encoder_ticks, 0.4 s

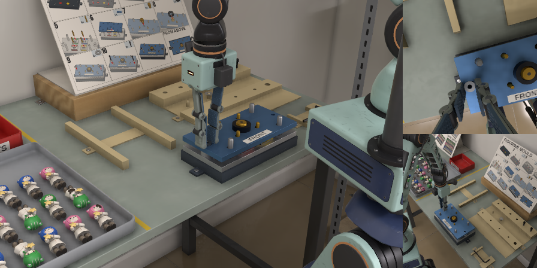R joints -29 28 15 128 -17 25 43, 305 250 882, 0 0 -100, 26 -97 0, 21. Torso joints 386. Base. Camera -579 741 1436, 77 -42 -48, -47 -88 2
1717,2365,2219,3508,1858,2337,2535,21,386,0,0,2048

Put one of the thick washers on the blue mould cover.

1717,2369,2219,3508,1855,2334,2532,36,386,0,0,2048
